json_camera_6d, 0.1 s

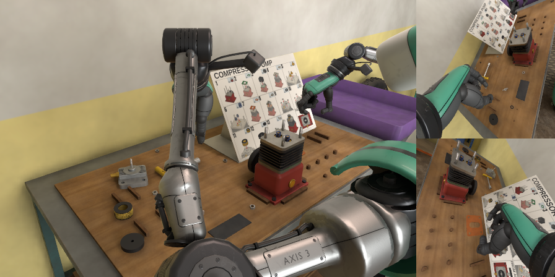R 335 -74 1082, -2 89 45, -98 6 -17, 27, tips 16 18 107, 16 76 107, 6 44 74, -10 41 66, -22 39 60. L -14 -12 683, -1 89 46, -4 46 -89, 11, tips 15 -28 124, 15 -65 125, 7 -43 74, -10 -40 66, -21 -39 59. Base. Camera 578, 1 -89 -46
{"right": {"position": [0.335, -0.074, 1.082], "rotation": [0.180, 0.447, -0.877, -0.984, 0.063, -0.169], "gripper": 0.027, "thumb": [0.016, 0.018, 0.107], "index": [0.016, 0.076, 0.107], "middle": [0.006, 0.044, 0.074], "ring": [-0.010, 0.041, 0.066], "little": [-0.022, 0.039, 0.060]}, "left": {"position": [-0.014, -0.012, 0.683], "rotation": [0.999, 0.031, -0.028, -0.039, 0.461, -0.887], "gripper": 0.011, "thumb": [0.015, -0.028, 0.124], "index": [0.015, -0.065, 0.125], "middle": [0.007, -0.043, 0.074], "ring": [-0.010, -0.040, 0.066], "little": [-0.021, -0.039, 0.059]}, "base": [0.000, 0.000, 0.000]}

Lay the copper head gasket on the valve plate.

{"right": {"position": [0.306, -0.048, 1.089], "rotation": [0.348, 0.428, -0.834, -0.937, 0.134, -0.323], "gripper": 0.027, "thumb": [0.016, 0.018, 0.106], "index": [0.016, 0.076, 0.107], "middle": [0.006, 0.044, 0.074], "ring": [-0.010, 0.041, 0.066], "little": [-0.021, 0.039, 0.060]}, "left": {"position": [-0.046, -0.006, 0.655], "rotation": [0.999, 0.032, -0.026, -0.038, 0.457, -0.888], "gripper": 0.011, "thumb": [0.015, -0.028, 0.124], "index": [0.015, -0.065, 0.125], "middle": [0.007, -0.043, 0.074], "ring": [-0.010, -0.040, 0.065], "little": [-0.021, -0.039, 0.059]}, "base": [0.000, 0.000, 0.000]}
